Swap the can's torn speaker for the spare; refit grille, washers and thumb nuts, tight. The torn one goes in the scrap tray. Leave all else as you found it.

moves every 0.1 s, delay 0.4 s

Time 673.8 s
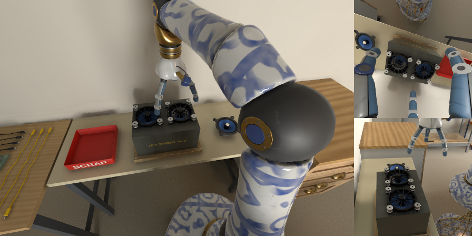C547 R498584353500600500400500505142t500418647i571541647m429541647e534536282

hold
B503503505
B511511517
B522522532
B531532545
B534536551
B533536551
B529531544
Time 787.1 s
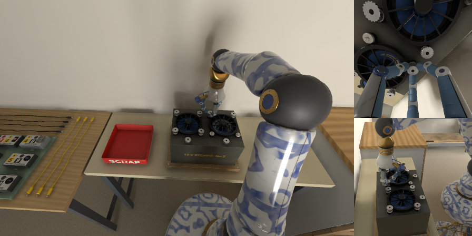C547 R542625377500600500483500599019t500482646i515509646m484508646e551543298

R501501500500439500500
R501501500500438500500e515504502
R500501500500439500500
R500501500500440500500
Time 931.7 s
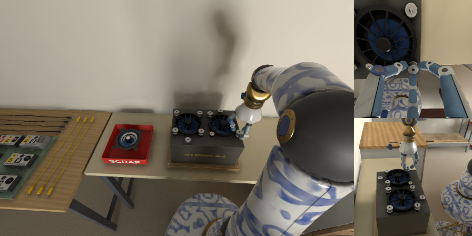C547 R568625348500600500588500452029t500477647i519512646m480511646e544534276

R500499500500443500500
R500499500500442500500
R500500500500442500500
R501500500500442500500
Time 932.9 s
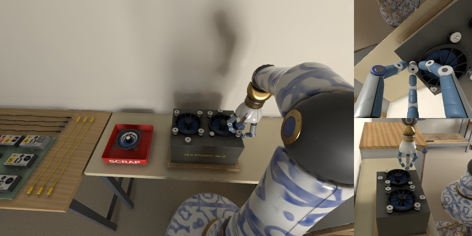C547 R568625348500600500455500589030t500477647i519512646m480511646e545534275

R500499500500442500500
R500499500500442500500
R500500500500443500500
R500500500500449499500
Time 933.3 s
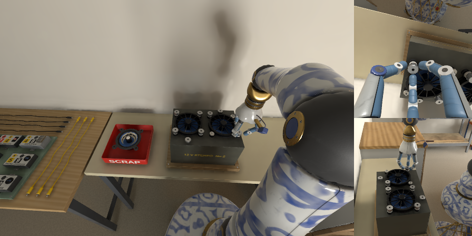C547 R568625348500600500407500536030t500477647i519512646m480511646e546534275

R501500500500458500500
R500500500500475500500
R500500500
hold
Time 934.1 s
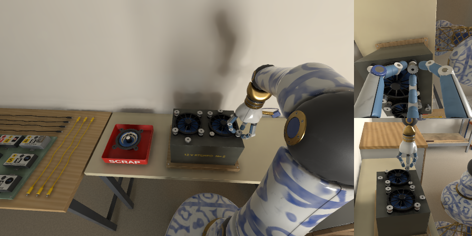C547 R568625348500600500436500423030t500477647i519512646m480511646e546534275

R500501500500501500500t500501500i496498500m504498500
R500501500500502500500i496498500m500501500
R500501500500503500500t500502499i498499499m502499499
R500501500500509500500t500507497i494496496m507495496
R500501500500519500500t500511495i489494493m513492493
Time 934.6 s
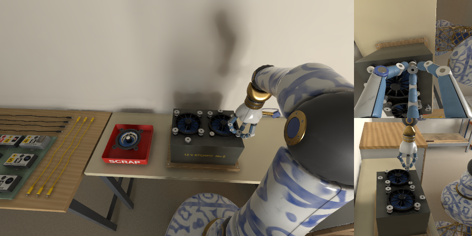C547 R568625348500600500436500423022t500481647i516509646m483510647e546534275

R500500500500535500500t500509496i491495495m510493495
R500500500500549500500t500508497m509494496
R500500500500557500500i491495496
R500500500500558500500t500509496i489495495m511492494
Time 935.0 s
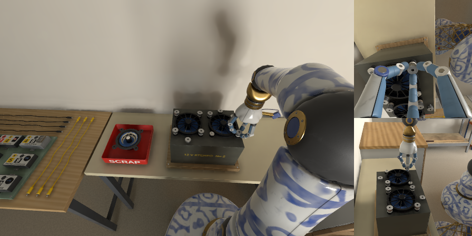C547 R568625348500600500431500428021t500481647i515508646m484510646e546534275

R500500500500558500500t500510496i488494494m512491494
R500500500500558501500t500511495i487493493m513491493
R500500500500558501500
R500500500500558500500
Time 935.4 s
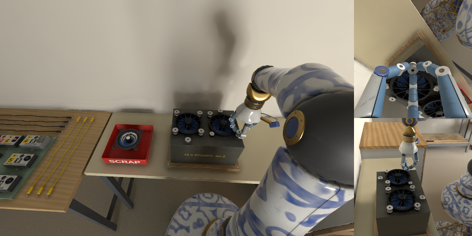C547 R568625348500600500401500484019t500482646i515508646m484510646e546534275

R500500500500558500500
R501500500500558500500
R501500500500558500500
R501500500500558500500
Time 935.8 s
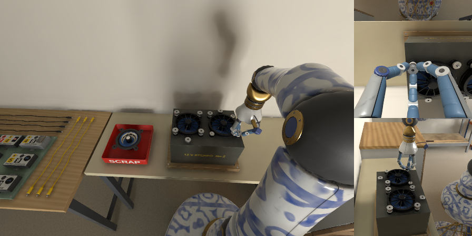C547 R567625348500600500423500563019t500483646i515508646m484510646e546534275

R501500500500558501500
R501500500500558501500
R500500500500558500500
R500500500500558500500
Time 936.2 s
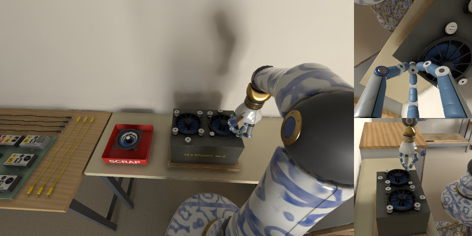C547 R568625348500600500496500600019t500483646i515508646m485510646e545534275

R500500500500558500500i486494493m511490493
R500500500500558500500
R500500500500558500500
R500500500500559501500
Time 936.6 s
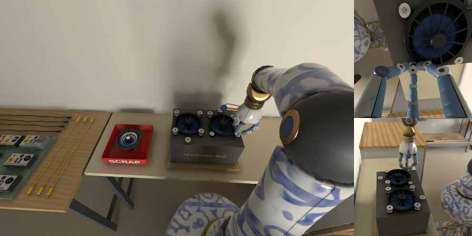C547 R568625348500600500572500569019t500483646i515508646m485510646e545534275

R500500500500558501500
R500500500500558500500
R500500499500558500500
R500500500500557500500
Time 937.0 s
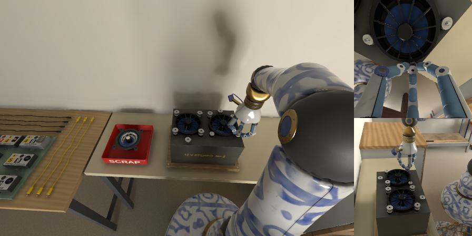C547 R568625348500600500600500503019t500483646i515509646m484509646e545534276

R500500500500551500500
R499500500500542500500
R499500500500525500500
hold
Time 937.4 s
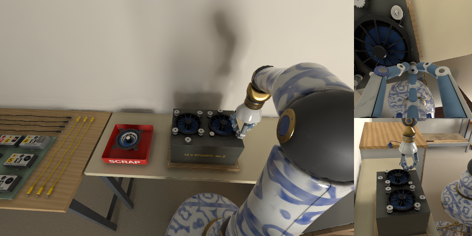C547 R568625348500600500568500427019t500483646i514509646m484509646e544534276

hold
hold
Rt500505498i493496497m507496497
R499499500500497500500t500501500i499500500m501500500
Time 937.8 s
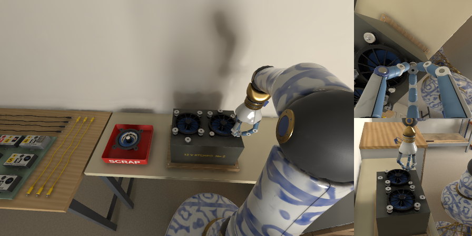C547 R568625348500600500505500400019t500483646i514509646m484509646e544534276

R499499500500490500500t500499500i501500500m499500500
R500499500500479500500t500498500i501501500m498500500
R500499500500463500500t500498499i501501499m498501499
R500499500500450500500t500498499i502501499m498502499
R500499500500444500500m498501500
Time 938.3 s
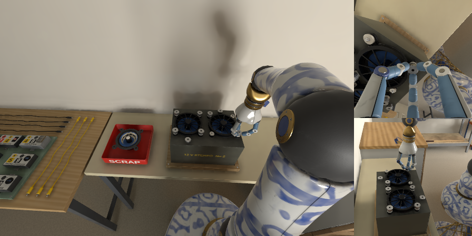C547 R568625348500600500505500400020t500482646i515509646m484509646e544534276

R500500500500442500500t500499500m499500500
R500500500500442500500t500499501i501500501m499500501
R500500500500442500500t500499501i501500501m500501501
R501500500500442500500t500499501i501500501
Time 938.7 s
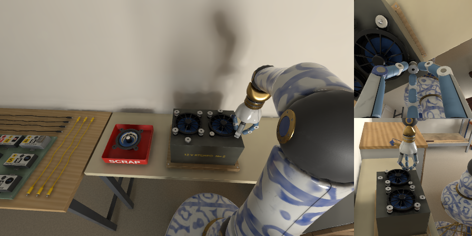C547 R567625348500600500551500414025t500480646i517511646m482510646e544534275

R500500500500442500500t500499500i501500500m500501500
R500499500500442500500
R500499500500442500500
R500500500501442500500
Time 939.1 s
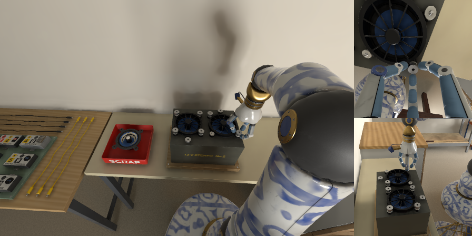C547 R568625348500600500598500481028t500478646i519511646m480511646e545534275

R500500500500442500500
R500500500500442500500
R501500500500442500500
R500500500500442500500
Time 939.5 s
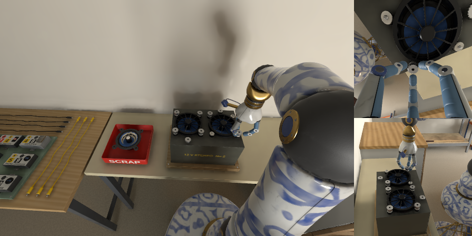C547 R568625348500600500579500561029t500477647i519511646m480512646e545534275

R500499500500442499500
R500499500500442499500
R500500499500442500500
R500500499500442500500
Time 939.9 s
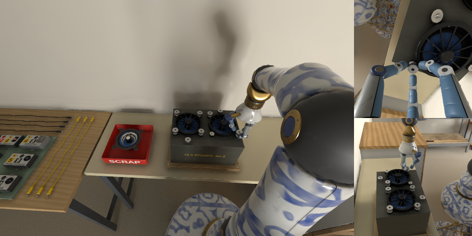C547 R568625348500600500517500599029t500477647i520511646m480512646e545534275

R500500500500442500500
R500499500500442500500
R500499500500442500500
R500500500500442500500
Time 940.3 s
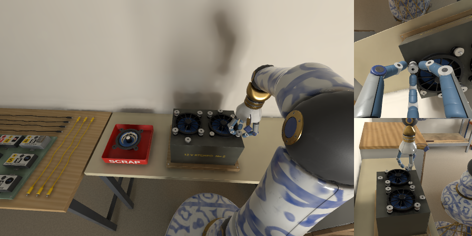C547 R568625348500600500429500571029t500477647i520511646m480512646e546534275

R500500500500443500500
R500500500501449500500
R500500500501458500500
R500499500500475500500
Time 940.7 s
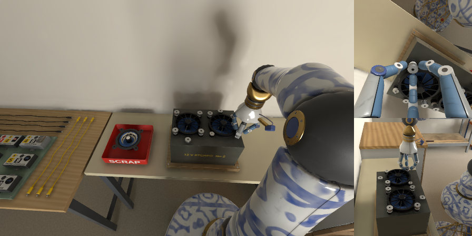C547 R568625348500600500400500505029t500477647i520511646m480512646e546534275

hold
hold
hold
R500501500t500505500i496498500m504497500
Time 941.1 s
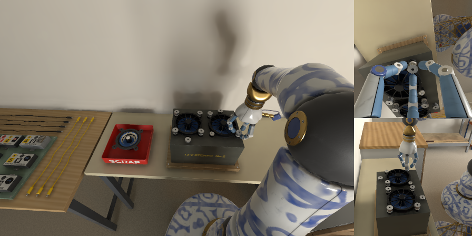C547 R568625348500600500430500428029t500477647i520511646m480512646e546534275

R500502500
R500502500500501500500t500505500i496498500
Rt500499500i496497500m504498500
R500501499500501500500t500503499i497498499m503498499
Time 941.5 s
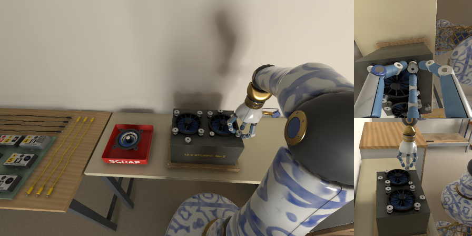C547 R568625348500600500436500423029t500477647i520511646m480512646e546534275

R500501500500503500500t500507497i493495496m508495496
R500501500500510500500t500512495i488493493m513493493
R500500500500519500500t500512495i487493493m514492493
R500500500500535500500m513492493
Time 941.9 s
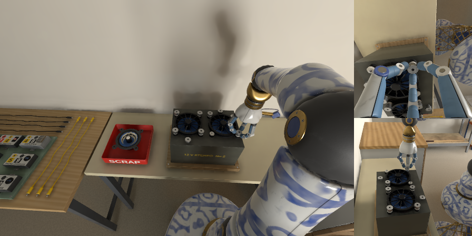C547 R568625348500600500435500424022t500481647i516510647m483510647e546534275

R500500500500549500500m512491493
R500500500500556500500
R500500500500558500500i487495493
R501500500500558500500
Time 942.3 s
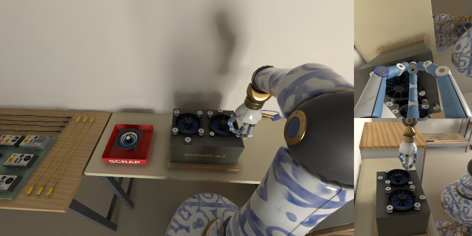C547 R568625348500600500421500439019t500482646i516508646m485509646e546534275

R501500500500558500500
R500500500500558501500
R500500500500558501500
R500500500499558501500
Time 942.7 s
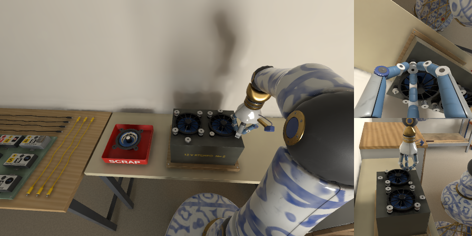C547 R568625348500600500401500515019t500482646i516508646m485509646e546534275

R500500500499559500500m511490493
R500500500500558500500
R500500500500558500500
R500500500500558500500
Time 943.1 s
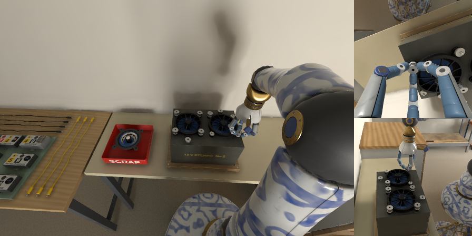C547 R568625348500600500446500584019t500482646i516509646m485510646e546534275

R500500500500558500500
R500500500501558500500
R500500500500559500500
R500500500500558501500
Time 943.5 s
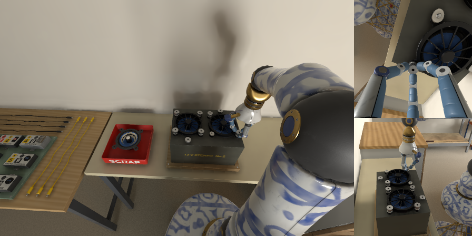C547 R568625348500600500517500599019t500482646i516509646m485509646e545534276

R500500500500558501500
R500500500500558500500
R500500500500558500500
R500500500500558500500
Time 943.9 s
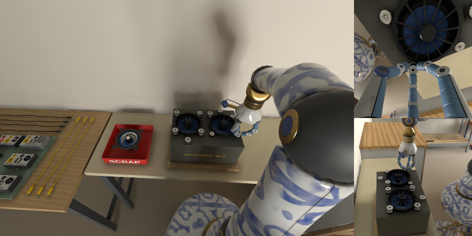C547 R568626348500600499590500543019t500482646i515509646m485509646e545534276

R500500500500559500500
R500500500500558500500
R500500500500557500500i487495494m511490493
R500500501500551500500
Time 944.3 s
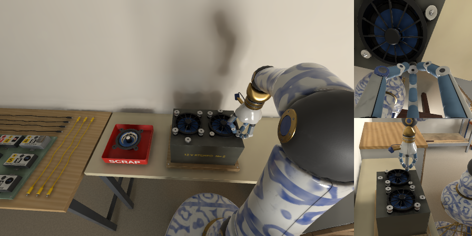C547 R568626348500600500592500461019t500482646i515509646m485509646e545534276

R500500501500542500500
R500500500500525500500
hold
hold
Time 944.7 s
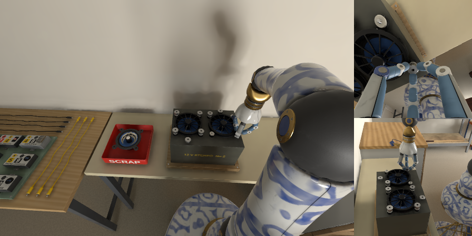C547 R568626348500600500533500406019t500482646i515509646m485509646e544534276

hold
Rt500505498i494497498m506495497
R500499500500498500500t500501500i499500500m501500500
R500499500500490500500t500499500i501500500m499500500
